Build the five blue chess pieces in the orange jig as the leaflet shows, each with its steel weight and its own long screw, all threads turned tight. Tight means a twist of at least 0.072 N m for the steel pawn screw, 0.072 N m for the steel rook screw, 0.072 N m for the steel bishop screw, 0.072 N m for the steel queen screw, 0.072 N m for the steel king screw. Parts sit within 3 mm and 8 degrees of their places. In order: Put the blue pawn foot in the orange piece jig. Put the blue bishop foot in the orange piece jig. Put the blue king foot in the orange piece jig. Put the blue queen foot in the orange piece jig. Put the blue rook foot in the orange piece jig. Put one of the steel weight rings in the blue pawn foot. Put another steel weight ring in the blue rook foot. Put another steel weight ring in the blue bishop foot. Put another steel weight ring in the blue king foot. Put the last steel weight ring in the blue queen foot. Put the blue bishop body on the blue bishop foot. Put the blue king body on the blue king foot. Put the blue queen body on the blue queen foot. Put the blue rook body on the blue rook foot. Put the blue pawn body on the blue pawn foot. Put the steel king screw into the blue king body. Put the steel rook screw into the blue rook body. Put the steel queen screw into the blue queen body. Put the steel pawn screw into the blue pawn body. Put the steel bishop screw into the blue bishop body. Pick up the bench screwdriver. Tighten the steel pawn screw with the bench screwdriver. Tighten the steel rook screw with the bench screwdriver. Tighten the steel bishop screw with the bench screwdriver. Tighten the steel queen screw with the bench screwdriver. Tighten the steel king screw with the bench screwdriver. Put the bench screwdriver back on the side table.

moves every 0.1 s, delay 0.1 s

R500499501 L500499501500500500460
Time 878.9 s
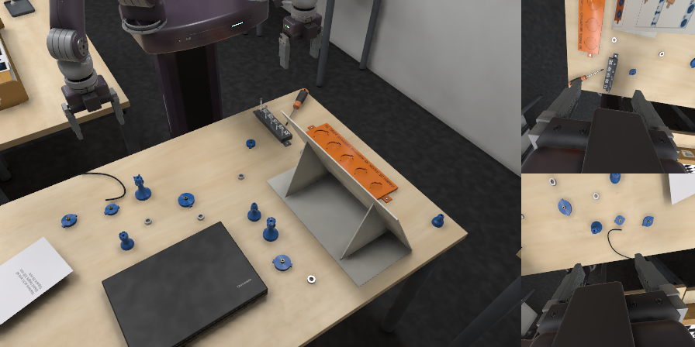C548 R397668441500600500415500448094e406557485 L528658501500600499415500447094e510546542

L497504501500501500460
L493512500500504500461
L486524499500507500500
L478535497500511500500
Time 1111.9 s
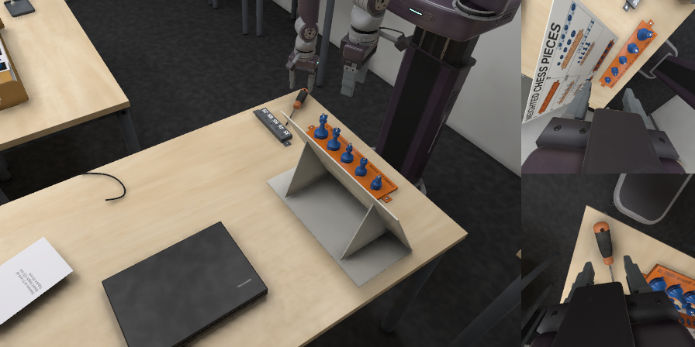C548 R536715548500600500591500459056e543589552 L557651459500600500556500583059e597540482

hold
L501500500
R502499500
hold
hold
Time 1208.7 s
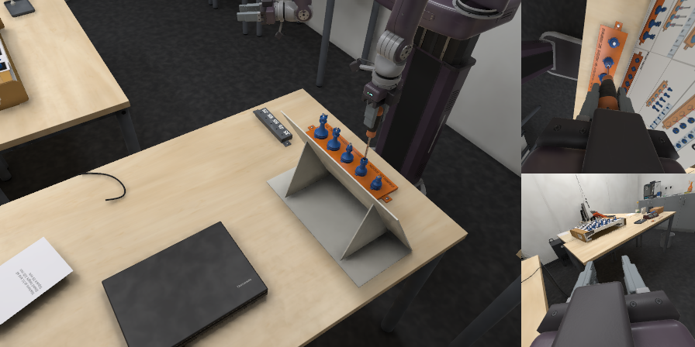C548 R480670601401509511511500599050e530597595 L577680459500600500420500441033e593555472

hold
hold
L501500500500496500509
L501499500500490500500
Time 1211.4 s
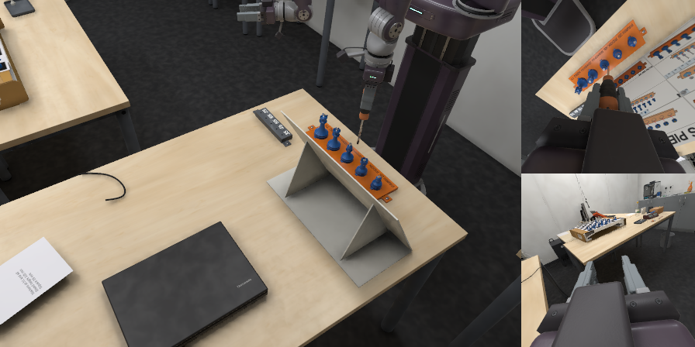C548 R480670601401509511511500599050e530597595 L571671472500600499472499404030e592548484

L500503504
hold
hold
hold
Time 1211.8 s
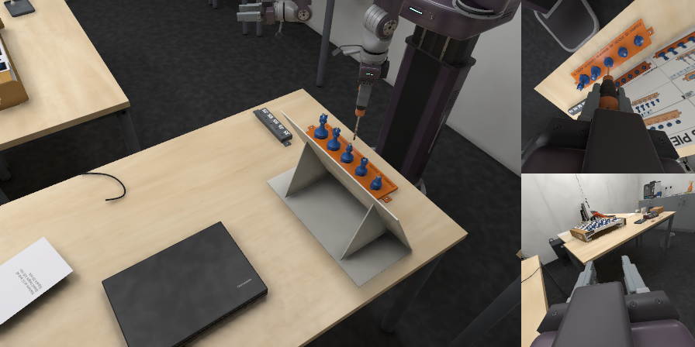C548 R480670601401509511511500599050e530597595 L570672474500600500475500403030e591549484

hold
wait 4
R501498499
hold
hold
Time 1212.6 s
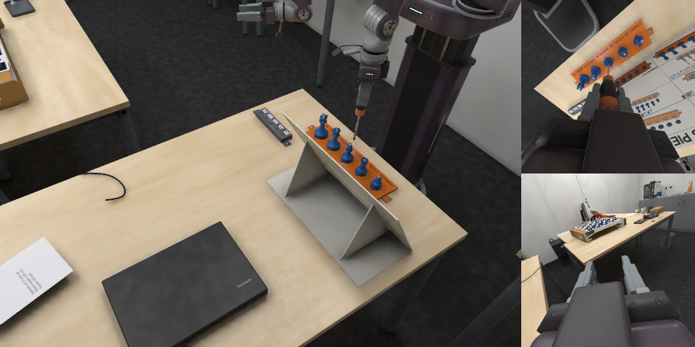C548 R480670601401509511511500599050e530597595 L570672474500600500475500403030e591549484

hold
L498504500
L495509501
L496510501
L498508500
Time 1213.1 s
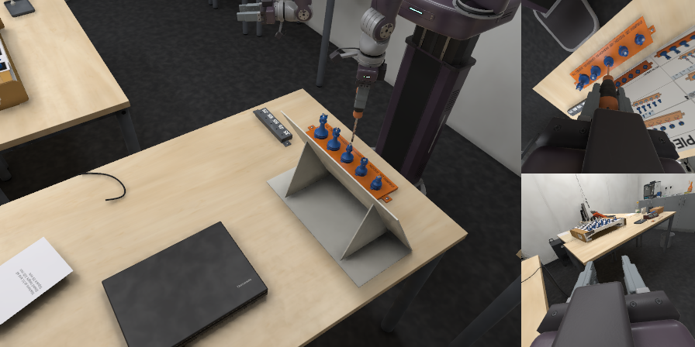C548 R480670601401509511511500599050e530597595 L568676474500600500475500403030e589552484

L500506500
L501505500
R502499500
hold
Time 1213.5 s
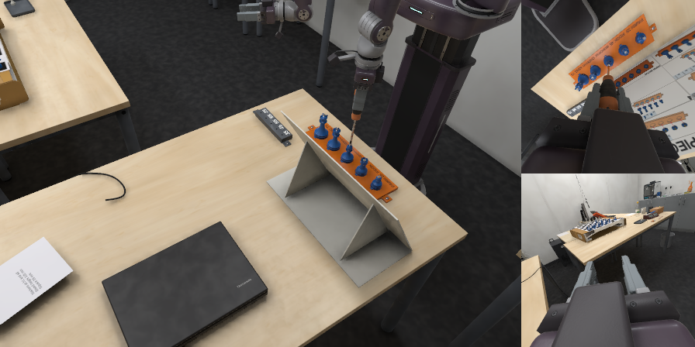C548 R480670601401509511511500599050e530597595 L568677474500600500475500403030e588553484

L502505499
hold
hold
L504504499500525500500
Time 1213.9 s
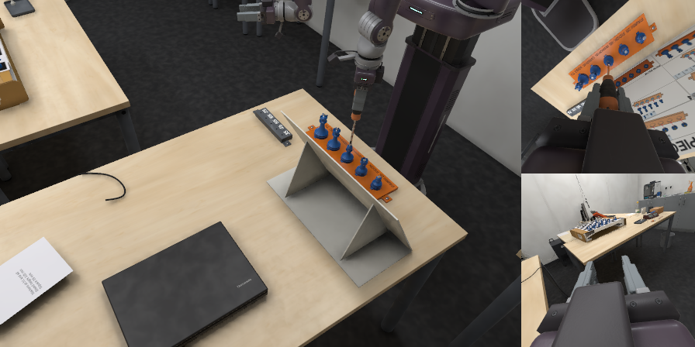C548 R480670601401509511511500599050e530597595 L568677474500600500475500403030e588553484

L505503499500550500500
L505503498500561500500
L505502498500562500500
L504502499500562500500
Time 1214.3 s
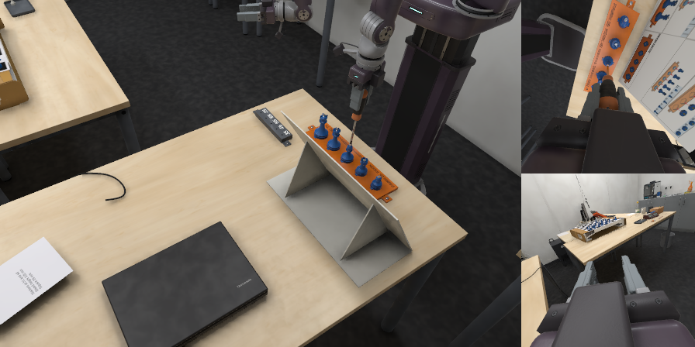C548 R480670601401509511511500599050e530597595 L569677473499600500414499449030e588552483

L504502499500563499500
L503501499500563499500
L503501499500562499500
L502501500500562499500
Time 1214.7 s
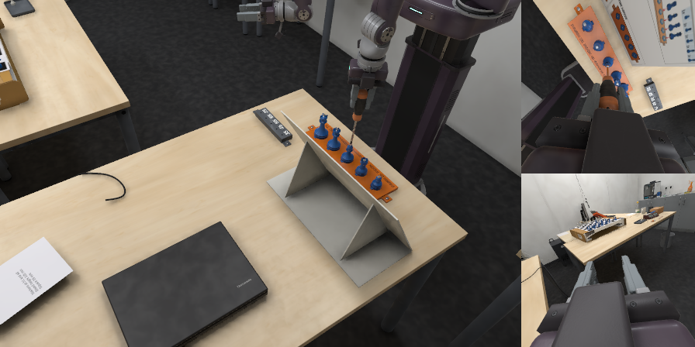C548 R480670601401509511511500599050e530597595 L569677473499600500407499536030e588552483

L502501500500562500500
L502501499500563500500
L502501499500563500500
L502502499500562500500
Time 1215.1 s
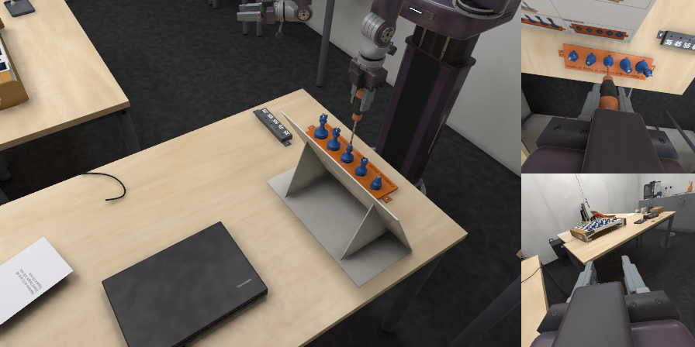C548 R480670601401509511511500599050e530597595 L569677473500600501470499596030e588552483

L502502499500562500500
L502501499500562500500
L502502500500562500500
L502502500500562500500
